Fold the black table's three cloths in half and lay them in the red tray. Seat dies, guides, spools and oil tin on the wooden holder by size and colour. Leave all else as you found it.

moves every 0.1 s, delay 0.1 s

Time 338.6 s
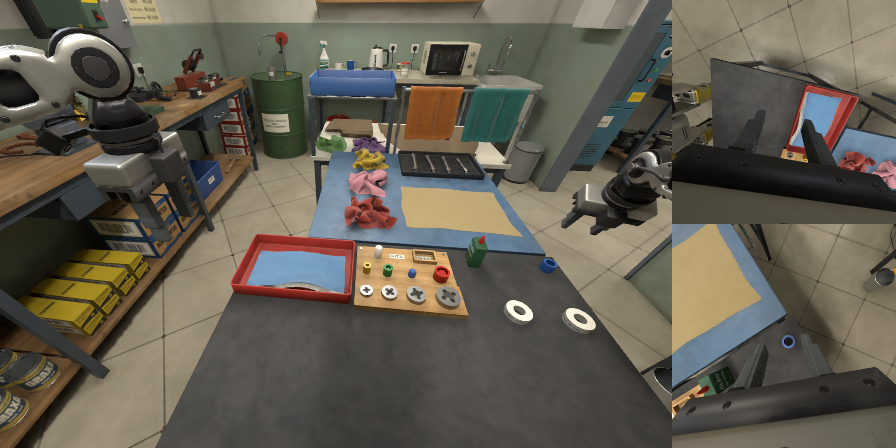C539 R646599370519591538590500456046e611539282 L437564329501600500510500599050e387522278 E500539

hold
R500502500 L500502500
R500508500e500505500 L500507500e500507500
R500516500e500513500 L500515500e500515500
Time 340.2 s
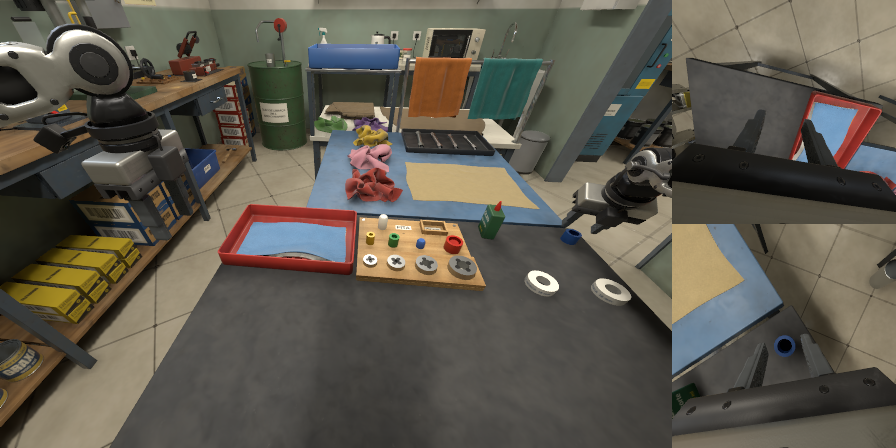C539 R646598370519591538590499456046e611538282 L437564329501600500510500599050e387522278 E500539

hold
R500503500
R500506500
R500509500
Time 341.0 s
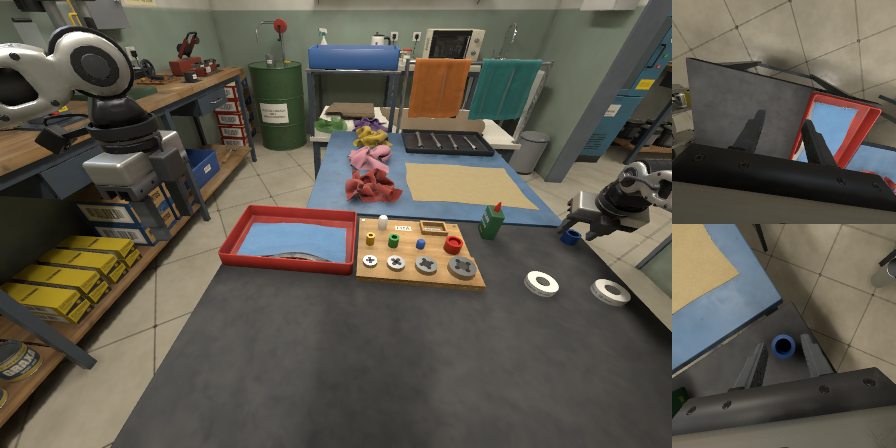C539 R646604370519591538590500456046e610540283 L437564329501600500510500599050e387522278 E500539

R500506500
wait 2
R500500500
hold
R500500500500500500460
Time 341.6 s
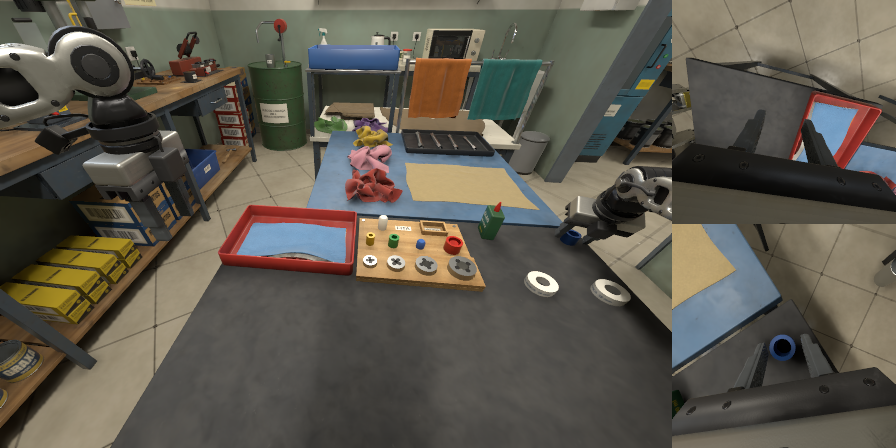C539 R646606370518591538590501456046e610542283 L437564329501600500510500599050e387522278 E500539

R500500500500500500460
R500500500500500500469
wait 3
R500496500
R500491500
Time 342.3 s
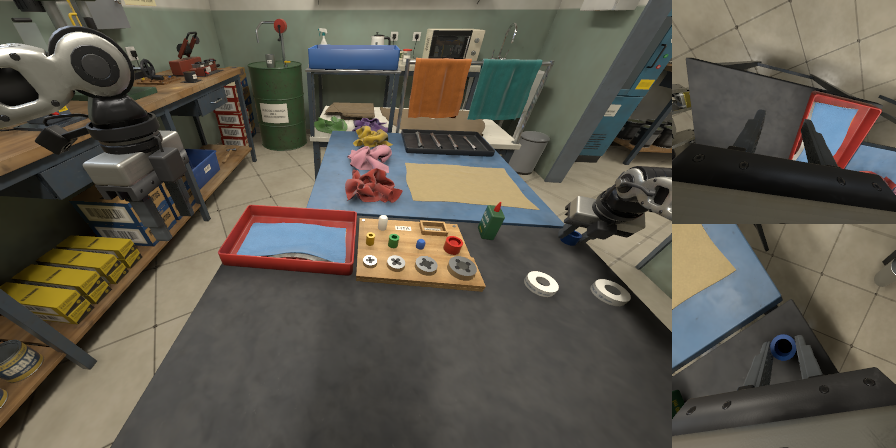C539 R646606370518591538590501456031e610542283 L437564329501600500510500599050e387522278 E500539

R499484499
R497479498
R491477497
R483479495
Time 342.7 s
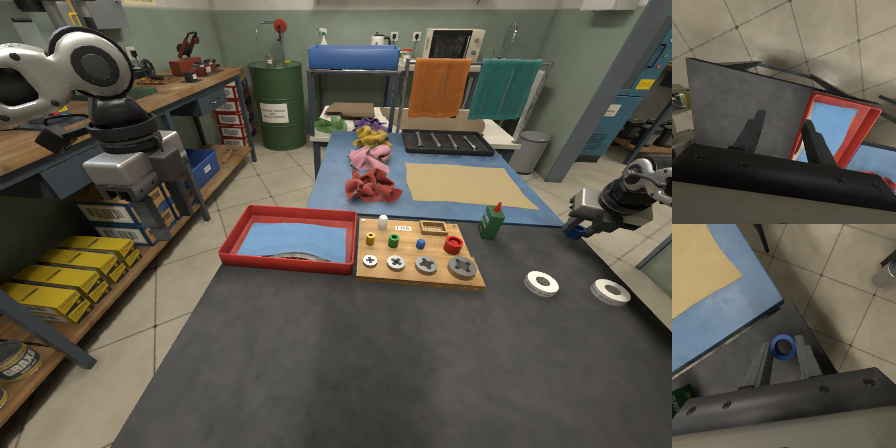C539 R645600369518591538590501456031e612538281 L437564329501600500510500599050e387522278 E500539

R473486491
R465492489
R459497487
R457499487
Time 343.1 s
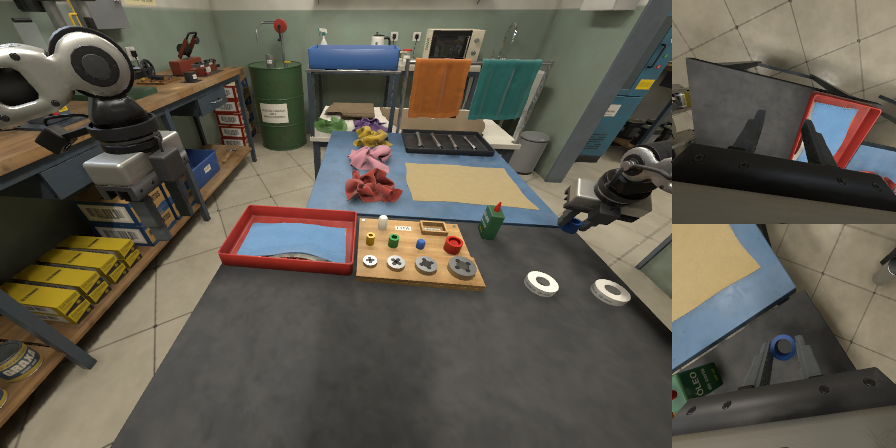C539 R635594366518590538590500456031e618533274 L437564329501600500510500599050e387522278 E500539

R456500486499500500500
R456500487
R456500487
R456500488
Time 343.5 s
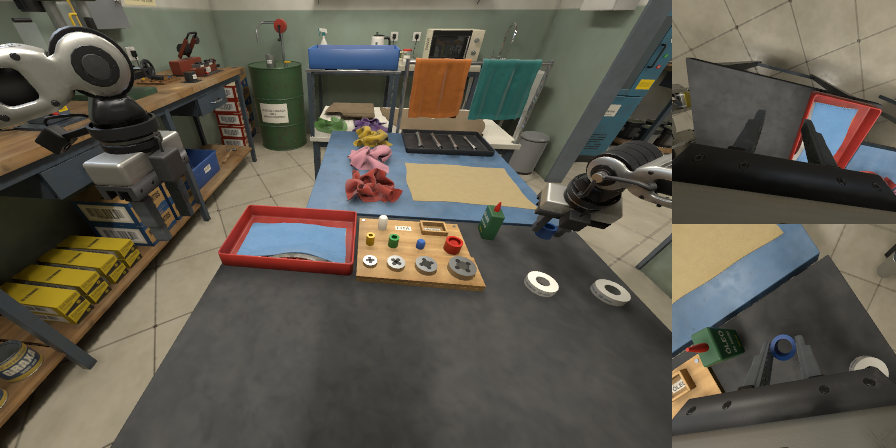C539 R616593360519591538590500456031e620532270 L437564329501600500510500599050e387522278 E500539

R455500492500497501500e496497506
R455500496500495500500e494496510
R455500501500493500500e491496514
R454500504500491500500
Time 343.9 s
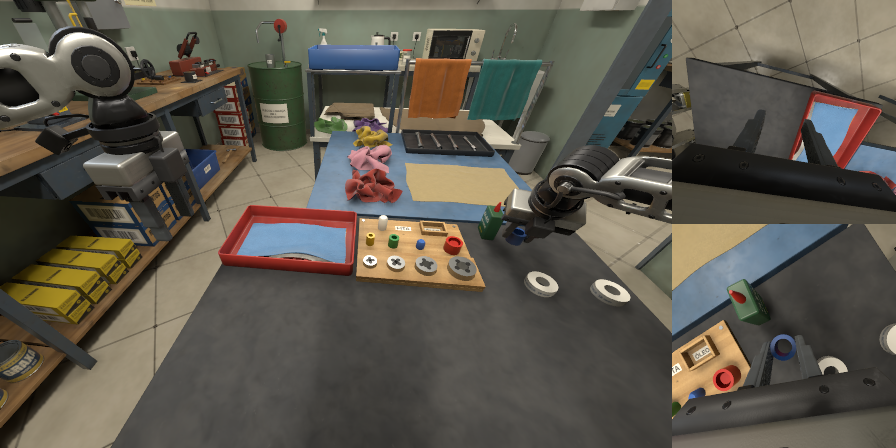C539 R596594356517591539591500459031e619531272 L437564329501600500510500599050e387522278 E500539

R454500506500490500500
R454500506500490501500
R454500507500490501500
R454500507500490500500
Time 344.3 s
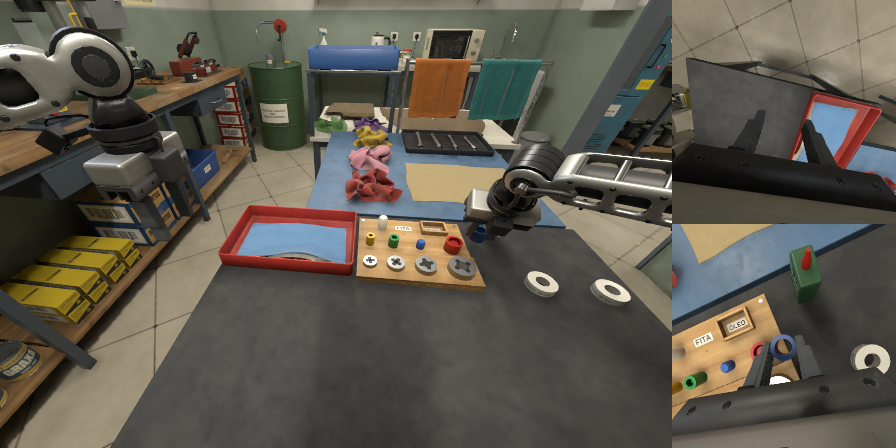C539 R576593359512591541596500473031e613531280 L437564329501600500510500599050e387522278 E500539

R456501506500491500500
R460502505500492500500
R469505504500494500500e483500515
R477507503500496500500e487500511
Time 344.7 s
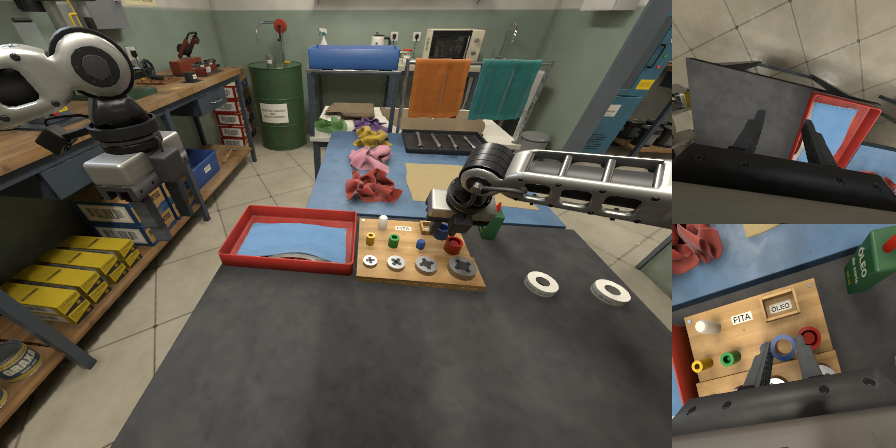C539 R557594361506591542599500486031e605532288 L437564329501600500510500599050e387522278 E500539

R486507502e491501507
R493505501
R498502501
R499500500
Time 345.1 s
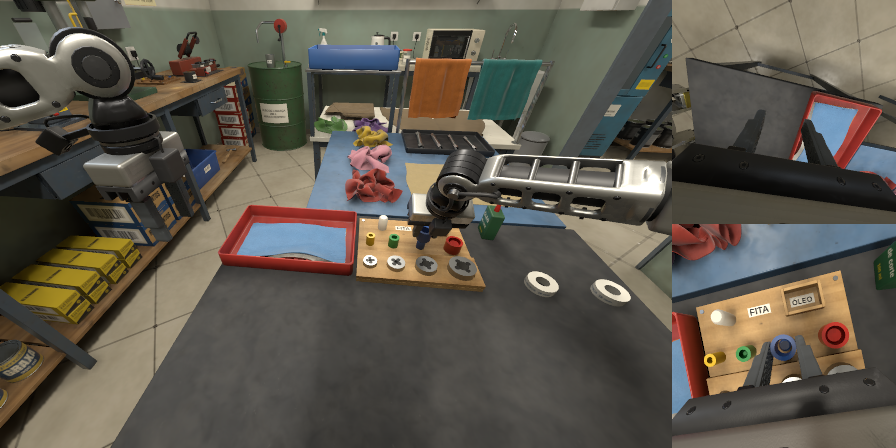C539 R550597362504591542599500489031e601532292 L437564329501600500510500599050e387522278 E500539

hold
hold
R501500500
R501502500
R501504499
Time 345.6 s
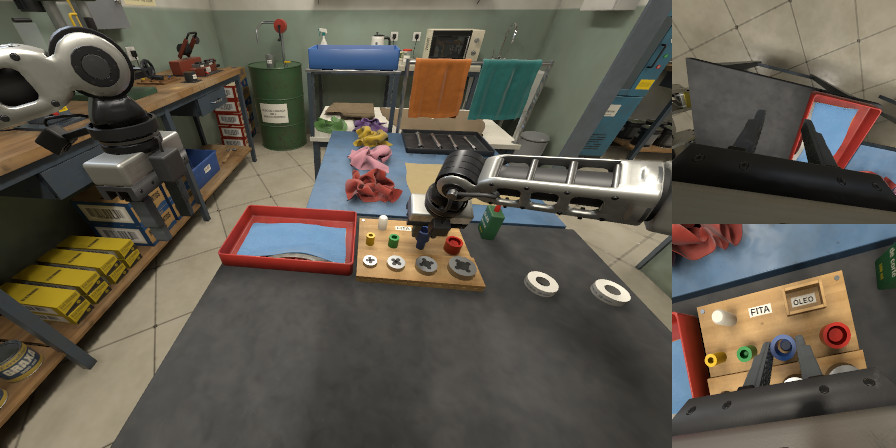C539 R550597362504591542599500489031e600532292 L437564329501600500510500599050e387522278 E500539

R500504499
R500503500
R500503500
R500504500
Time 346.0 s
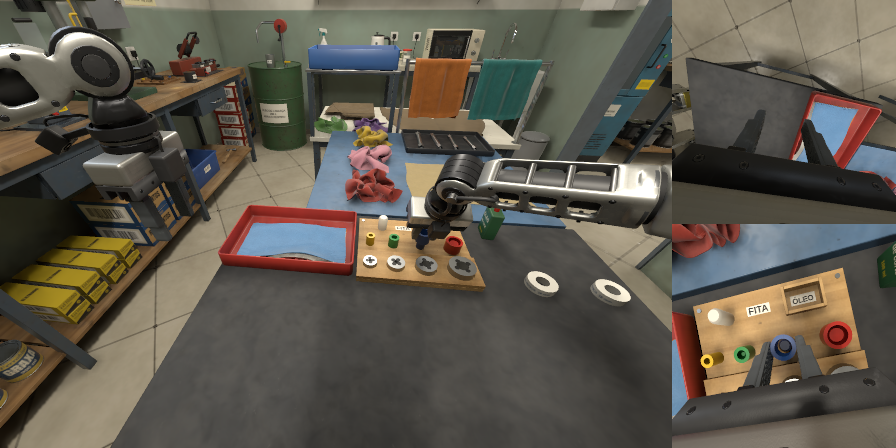C539 R550599362504591542599500489031e600533292 L437564329501600500510500599050e387522278 E500539

R500504500
R500504500
R500504500
R500504500
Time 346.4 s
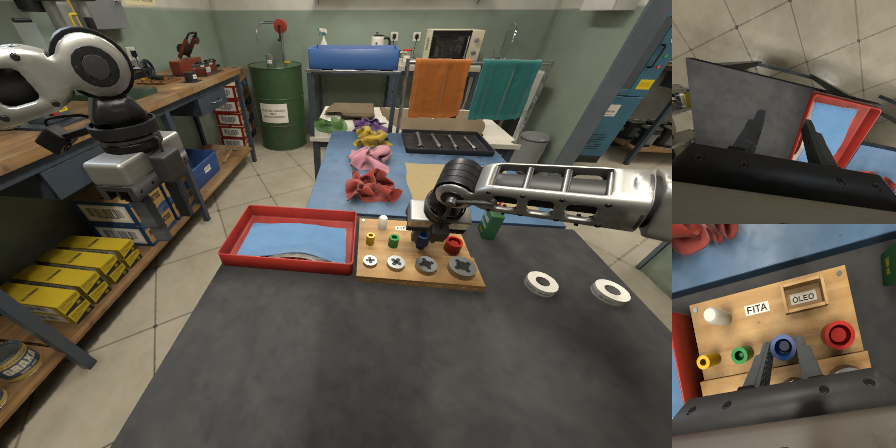C539 R550601362504591542599500489031e600534292 L437564329501600500510500599050e387522278 E500539

R500504500
R500504500
R500504500
R500503500
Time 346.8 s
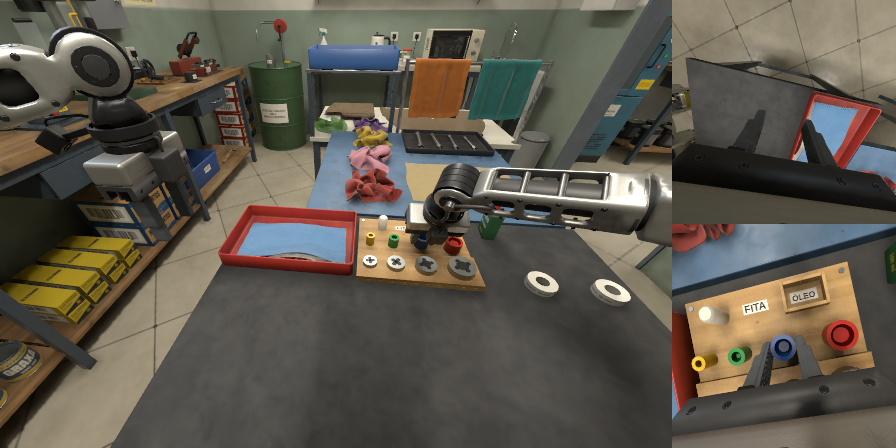C539 R550603362504591542599500489031e600535292 L437564329501600500510500599050e387522278 E500539

R500503500
hold
R499502500
hold
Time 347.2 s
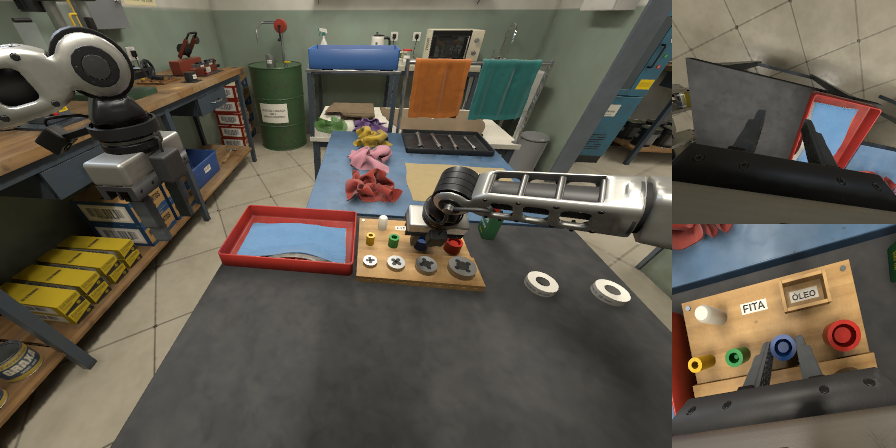C539 R550604362504591542599500489031e600535293 L437564329501600500510500599050e387522278 E500539

R500501500
hold
hold
R500501499500500500513
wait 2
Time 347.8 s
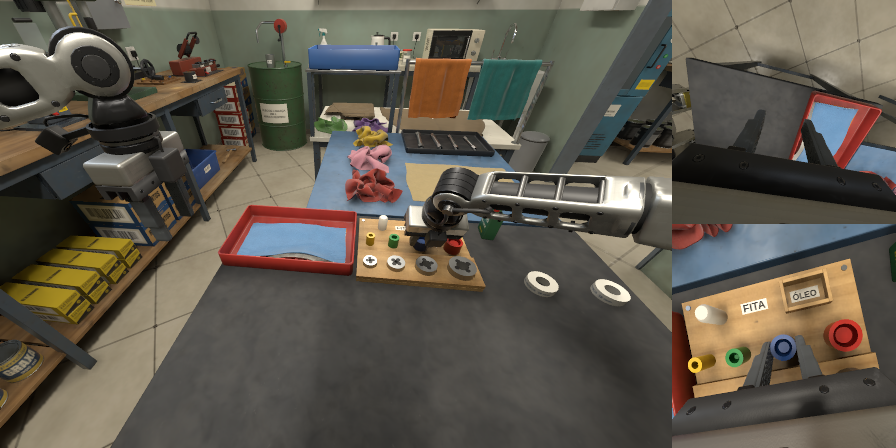C539 R550604362504591542599500489039e600536293 L437564329501600500510500599050e387522278 E500539

hold
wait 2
R500496501
R500492501
R501486500
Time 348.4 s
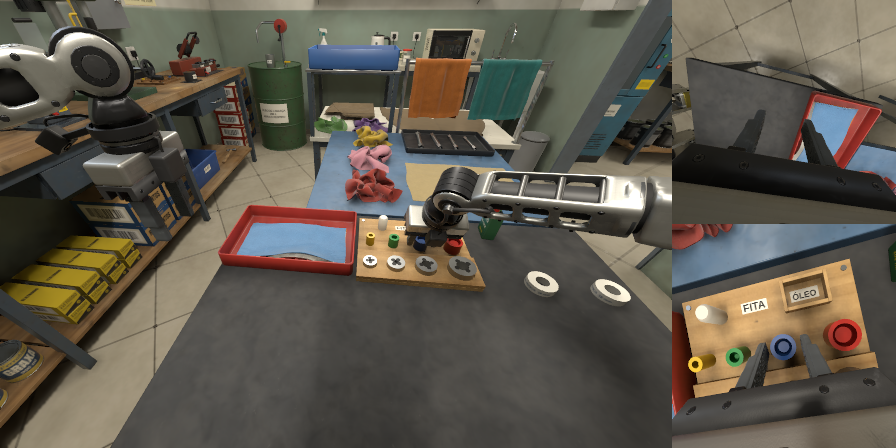C539 R550603362504591542599500489044e600536293 L437564329501600500510500599050e387522278 E500539

R502482498
R507480497
R513481494499500500503
R522486490
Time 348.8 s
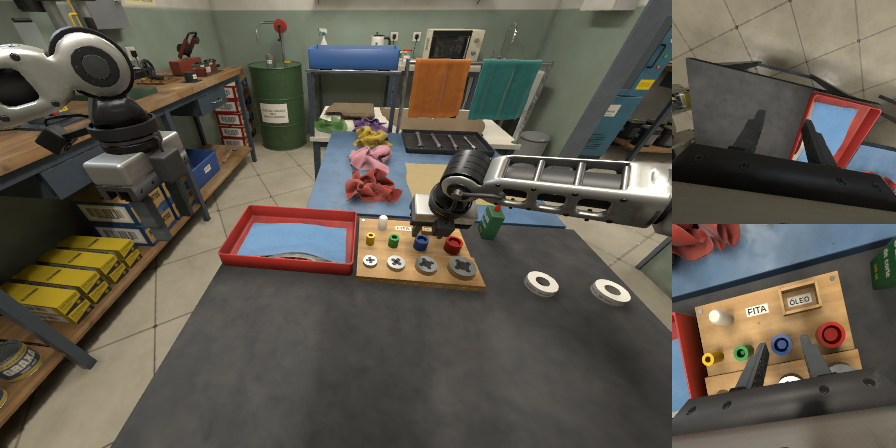C539 R552596361504591542599500489044e602533291 L437564329501600500510500599050e387522278 E500539

R529492486498500500505
R535498483496500500500
R539501482495500501504
R540503481495500501500e522497472
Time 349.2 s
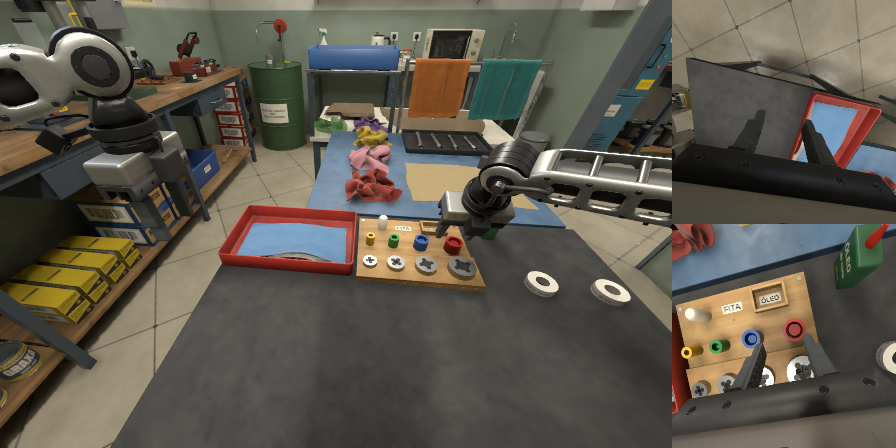C539 R566593355504592538599500489056e611531283 L437564329501600500510500599050e387522278 E500539

R540504480495500500504
R540504480495500500500
R540504481495500500504
R540504481495500500500
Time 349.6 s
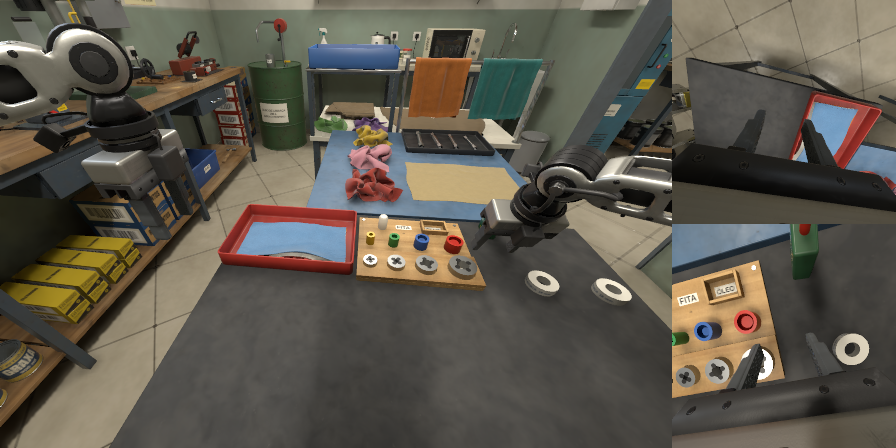C539 R583593346503595531599500490064e620530271 L437563329501600500510500599050e387521278 E500539

R540503481495500501504
R538504481496500501500
R534506483496500500500
R525509488
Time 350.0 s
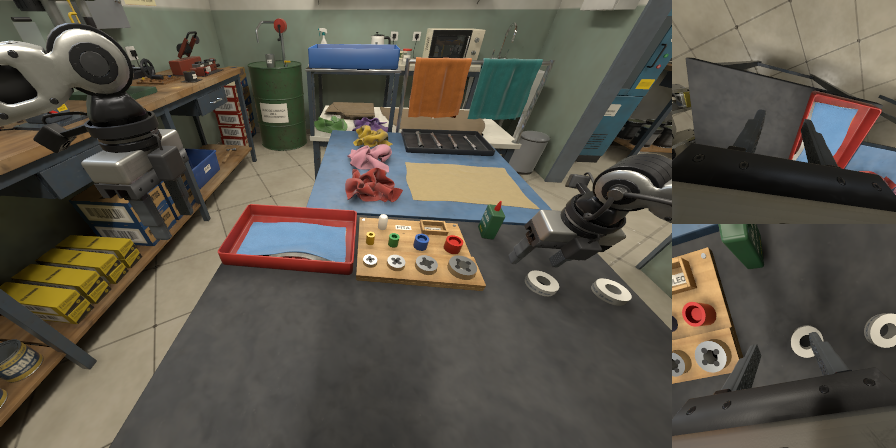C539 R600595338502597525599501490068e625531259 L437563329501600500510500599050e387521278 E500539

R517511493498500500500
R508515496
R503517498
R500516500e499500504
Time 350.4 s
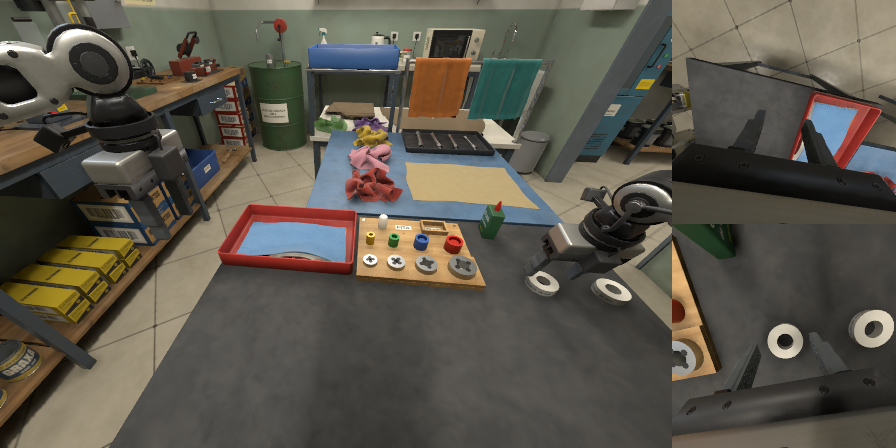C539 R606601335502597523599500490068e627533255 L437563329501600500510500599050e387521278 E500539

R499515500e499499504
R499511501
R500507500
R500503500
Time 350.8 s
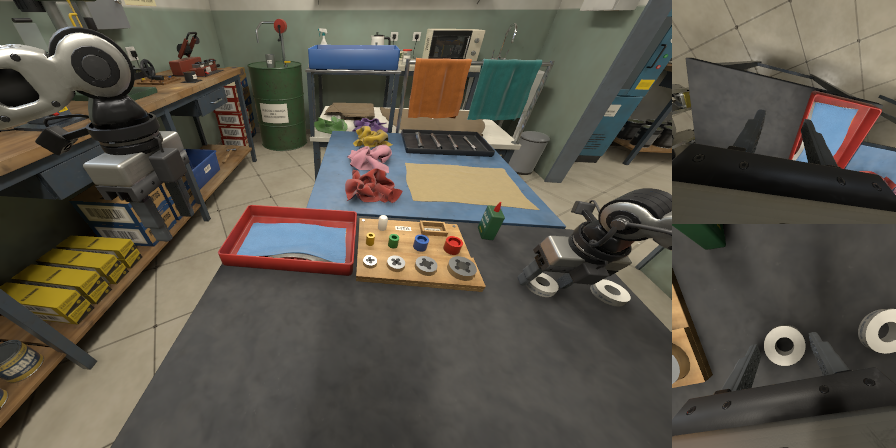C539 R606607335502597523599500490068e626534256 L437564329501600500510500599050e387522278 E500539

hold
hold
R500500500500500500495
hold
R500500500500500500495
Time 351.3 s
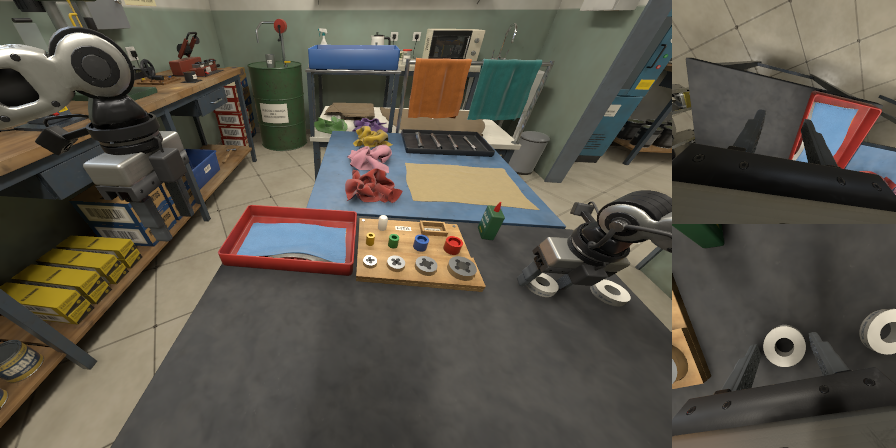C539 R606607335502597523599500490063e626534257 L437564329501600500510500599050e387522278 E500539

hold
R500500500500501500495
hold
R500500500500500500495
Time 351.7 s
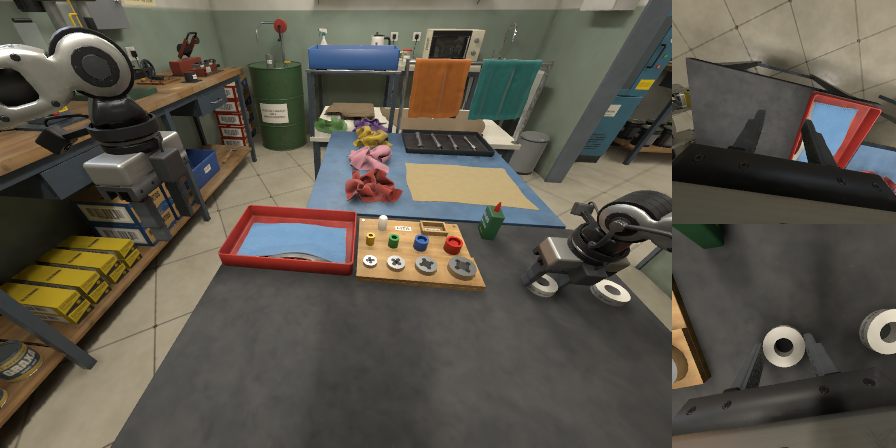C539 R606607335502597523599500489053e626534257 L437564329501600500510500599050e387522278 E500539

hold
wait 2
R500496500
R500492500
R500486500
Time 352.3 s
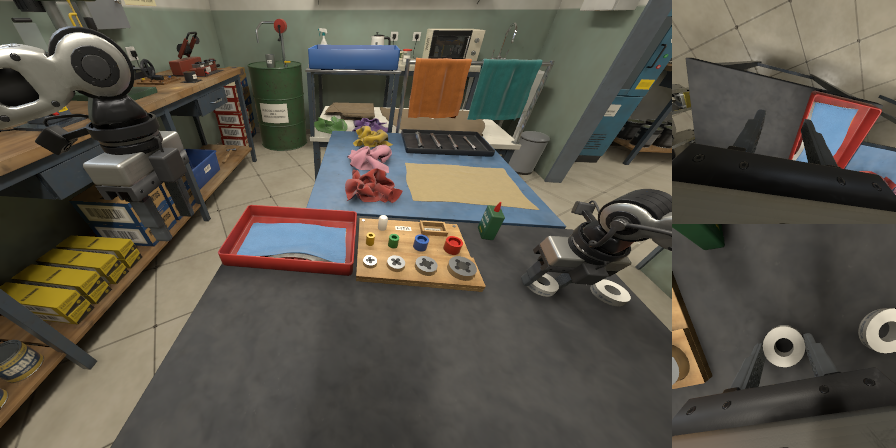C539 R606606335502597523599500489053e626534257 L437564329501600500510500599050e387522278 E500539

R499480501
R496477503
R491477505
R484481509
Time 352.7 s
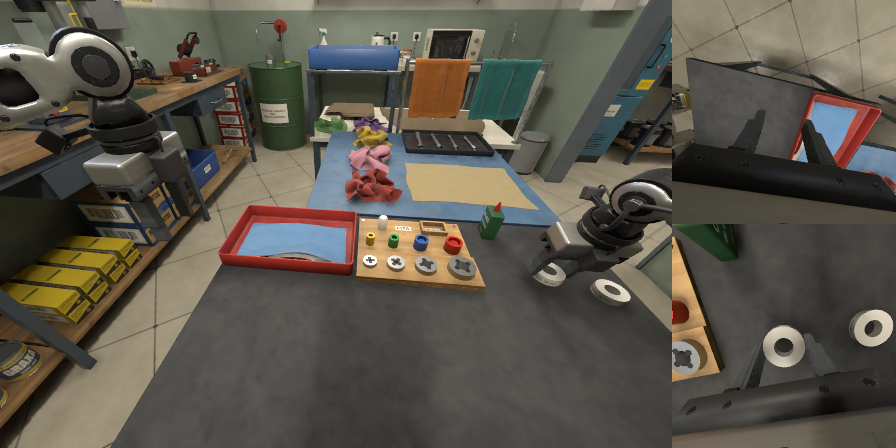C539 R605598336502597523599500489053e626532256 L437564329501600500510500599050e387522278 E500539

R477486513
R470492518
R466496520
R464499521
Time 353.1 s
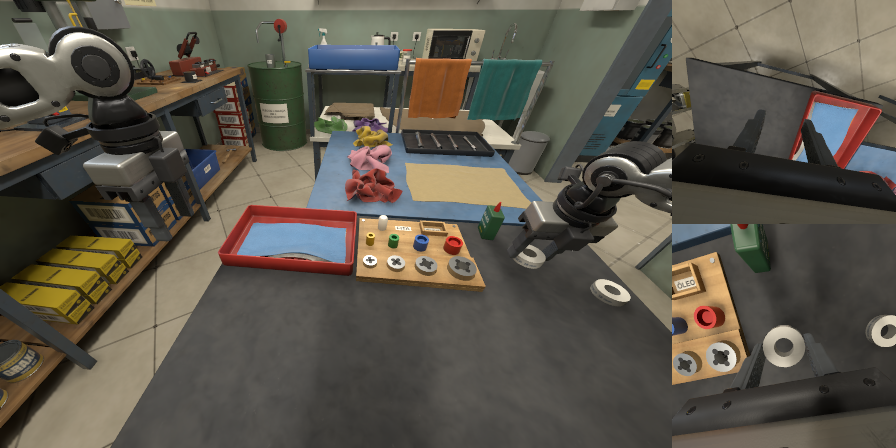C539 R594593342502597523599500489053e624531263 L437564329501600500510500599050e387522278 E500539

R464500522e481495532
R463500522
R463499522
R463500521
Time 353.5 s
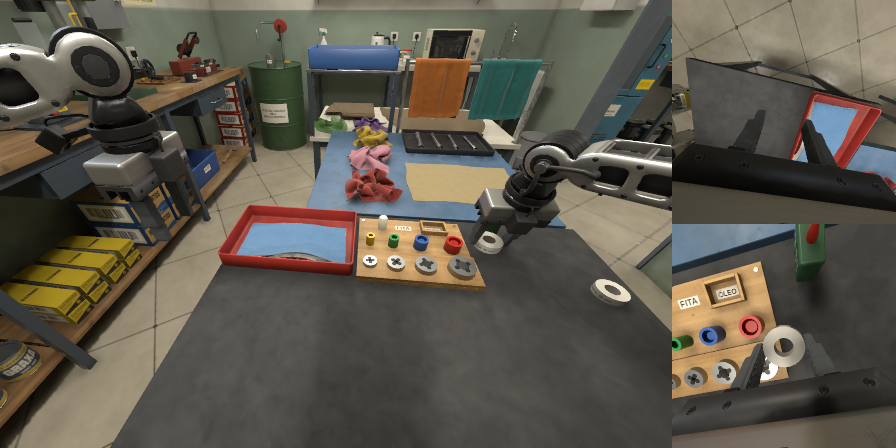C539 R578592352502597522599500489053e616529277 L437564329501600500510500599050e387522278 E500539

R464500521
R464500521
R463500521500499500500
R463500522
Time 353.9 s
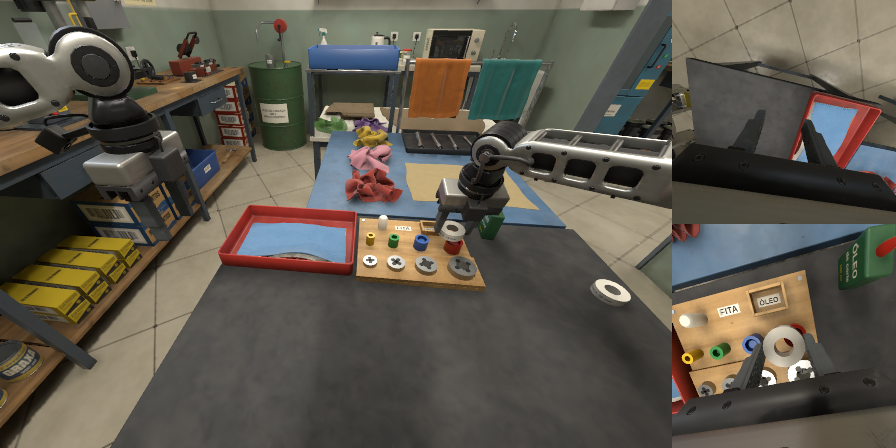C539 R562592361502597522599500489053e604529289 L437564329501600500510500599050e387522278 E500539

R463500522
R464500521
R464500521
R465500521
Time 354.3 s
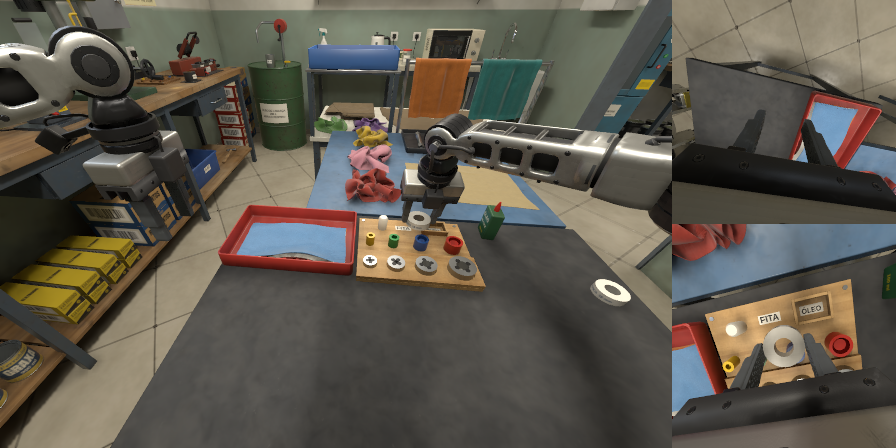C539 R546592370502598522599500490053e589530299 L437564329501600500510500599050e387522278 E500539

R467501519
R473502516
R479503512
R487503508
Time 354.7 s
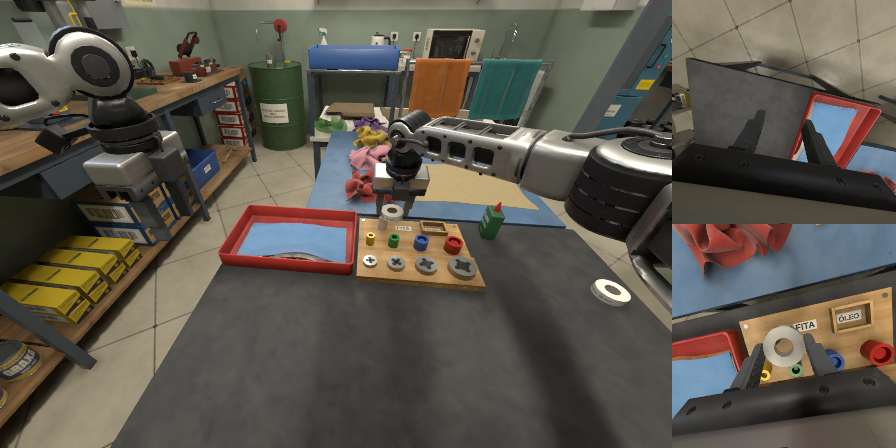C539 R533593378502598522599500490053e572532305 L437564329501600500510500599050e387522278 E500539

R493503504
R497502502
hold
hold
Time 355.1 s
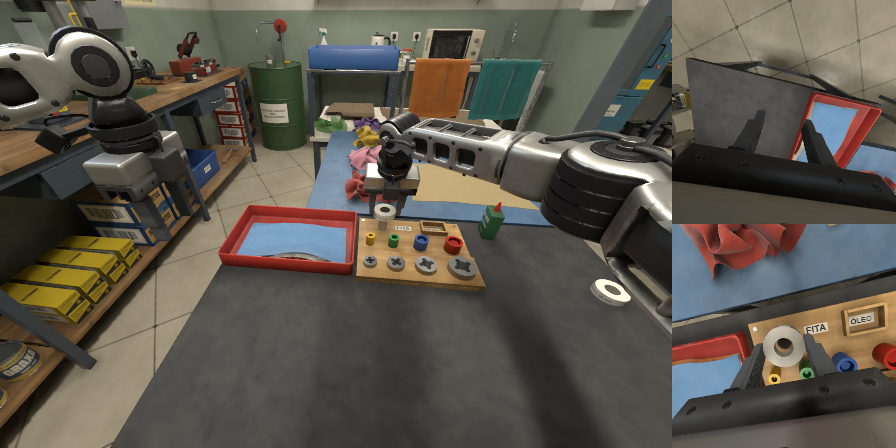C539 R530594380502597522599500490053e567533306 L437564329501600500510500599050e387522278 E500539

hold
R501501500
R500503500
R500504500
R500503500
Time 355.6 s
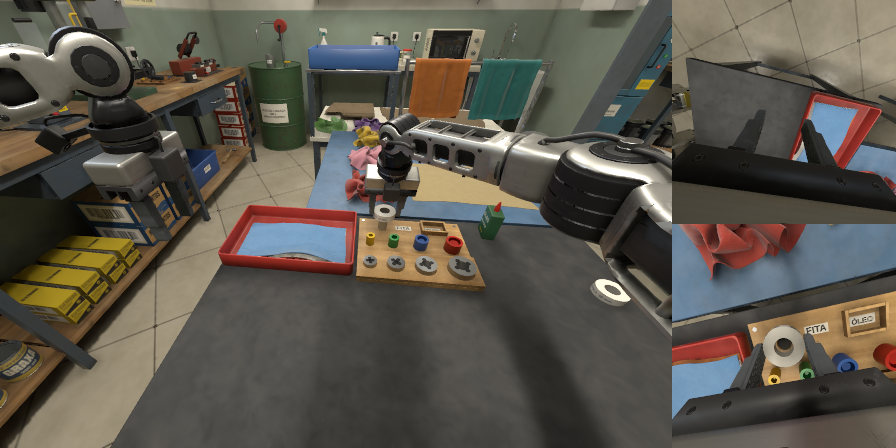C539 R530595380502597522600500490053e567534306 L437564329501600500510500599050e387522278 E500539

R500503500
R500504500
R500504500
R500504500
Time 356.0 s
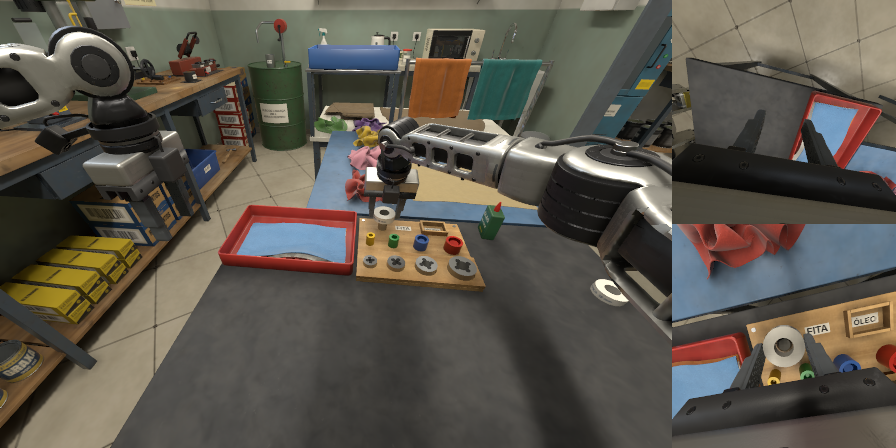C539 R530597380502597522599500490053e567535306 L437564329501600500510500599050e387522278 E500539

R500504500
R500505500
R500506500
R500506500
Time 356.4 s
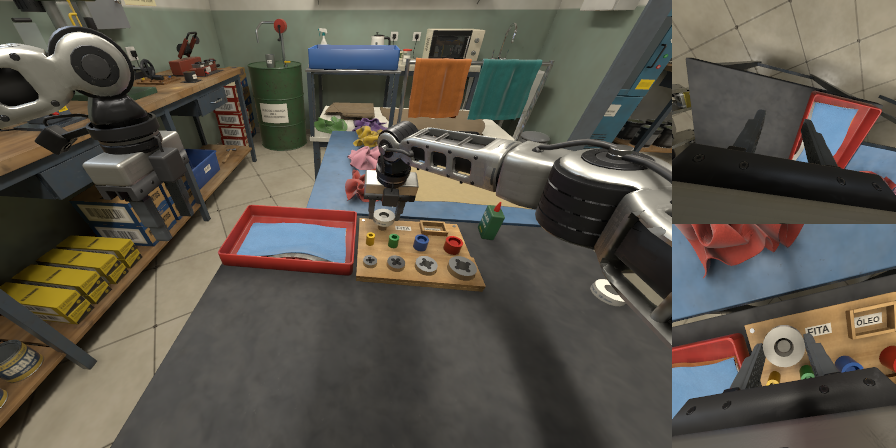C539 R530599380502597522600500490053e566536306 L437564329501600500510500599050e387522278 E500539

R500505500
R500505500
R500506500
R500506500
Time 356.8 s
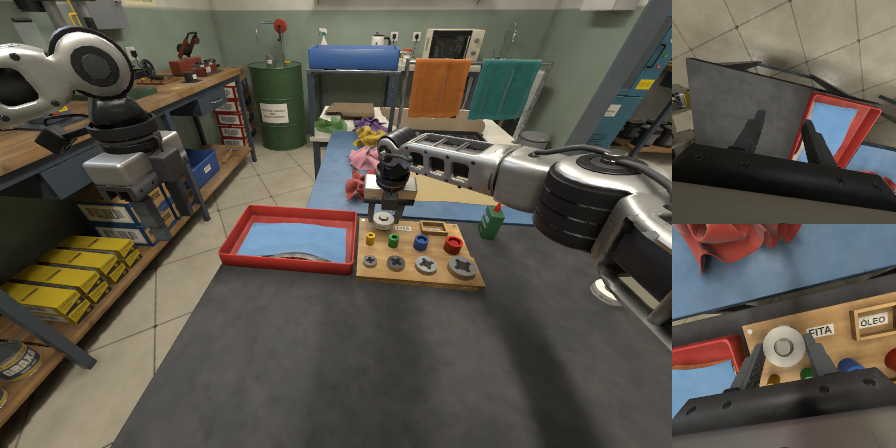C539 R530601380502597522599500490053e566537306 L437564329501600500510500599050e387522278 E500539

R500505500
R500505500
R500505500
R500504500
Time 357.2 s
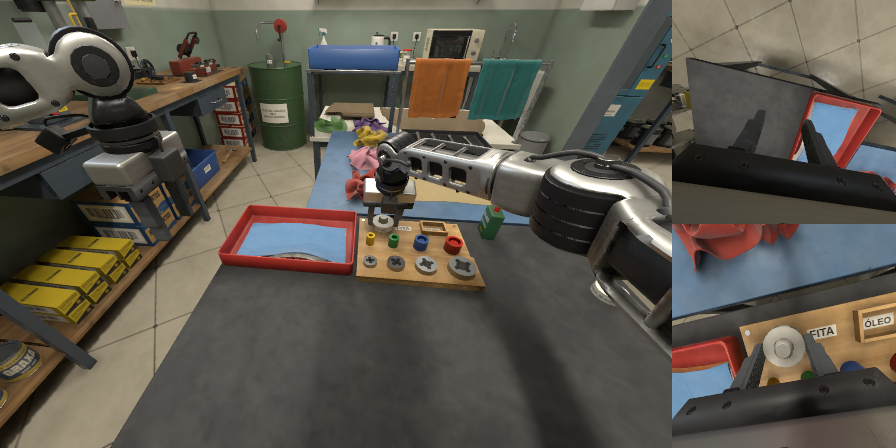C539 R530604380502597522600500490053e566538306 L437564329501600500510500599050e387522278 E500539

R500503500
hold
R500501500
R500501500
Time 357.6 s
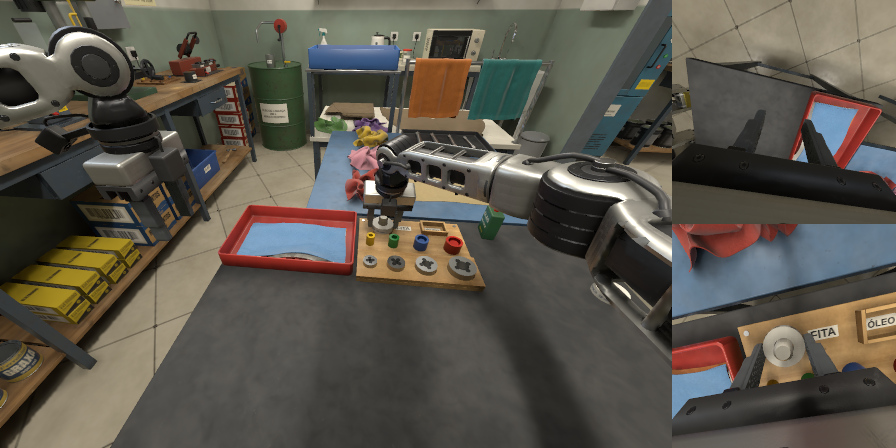C539 R530605380502597522600500490053e565539306 L437564329501600500510500599050e387522278 E500539

hold
R500501500
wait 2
R501501500500500500513
hold
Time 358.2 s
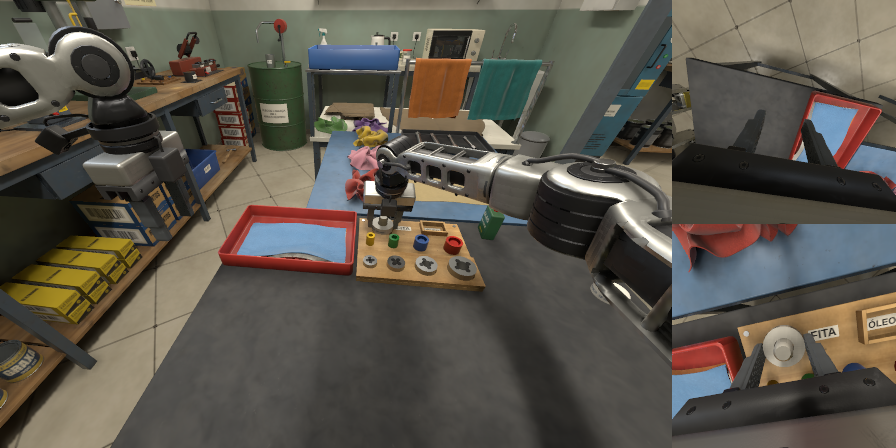C539 R530605380502597523599500490053e565539306 L437564329501600500510500599050e387522278 E500539

hold
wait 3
R499496500
R499492500
R500486500
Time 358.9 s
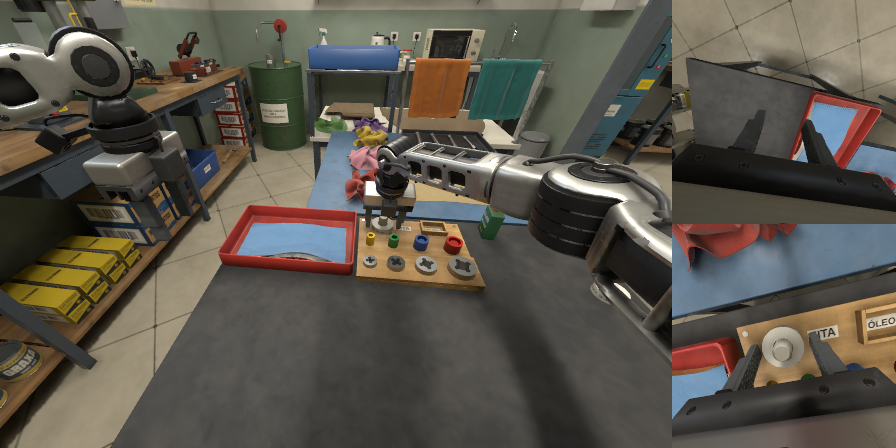C539 R530605380502597523599500490066e566539306 L437564329501600500510500599050e387522278 E500539

R502482499
R505479497
R510479495
R518483491500501500500
